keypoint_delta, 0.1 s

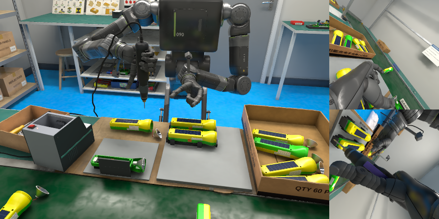R -52 282 750, 28 5 -96, 95 10 28, 20, tips 120 -2 27, 20 36 83, 5 31 82, -14 37 82, -27 34 82. L 72 407 785, -59 13 -80, -81 -4 59, 54, tips 15 0 124, 16 -94 126, 6 -43 74, -9 -39 63, -21 -39 58. Camera 1322, 0 50 87, 100 -1 0

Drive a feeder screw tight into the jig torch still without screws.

R434491514479501500472500490t500500501i500498493m500498495r499501495l499498495 L502501516499500501507499497t500500500i500500500m500500500r499500502l500500501
